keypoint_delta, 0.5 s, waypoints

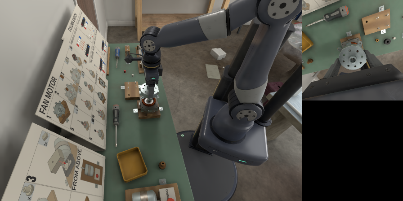R 18 503 518, 0 100 0, -14 0 99, 77. Base. Camera 652, 4 75 67, 100 -5 0

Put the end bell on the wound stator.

R501508500497499509500499490 B500500500
